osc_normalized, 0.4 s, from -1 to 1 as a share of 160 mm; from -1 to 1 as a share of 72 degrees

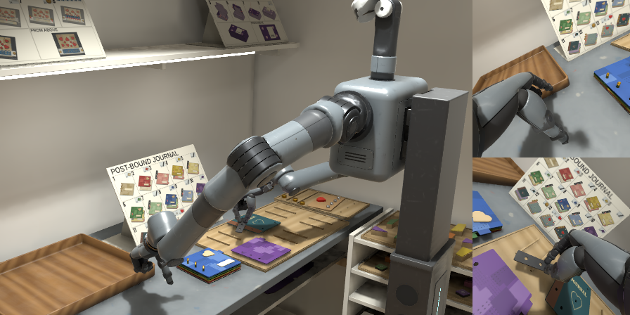R 497 -22 81, 5 1 -100, 98 21 5, 0, tips 17 37 123, 24 55 125, 6 45 63, -13 42 57. L 482 423 61, -3 -26 -97, -100 4 1, 64, tips 17 9 123, 28 -100 125, 6 -44 75, -13 -40 66. Base. Camera -516 1480 806, 55 -79 -27, -82 -58 3

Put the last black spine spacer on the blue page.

[-0.024, 0.518, 0.002, -0.002, -0.002, 0.229, 0.99, 0.000, 0.000, 0.000, 0.000, 0.000, 0.000, 0.000, 0.000, 0.000, 0.000, 0.000, 0.000, 0.000, 0.000, 0.000, 0.000, 0.000, 0.000, -0.34, 0.000, 0.000, 0.000, 0.000, 0.000, 0.000, 0.000, 0.000, 0.000, 0.000, 0.000, 0.000, 0.000, 0.000, 0.000]
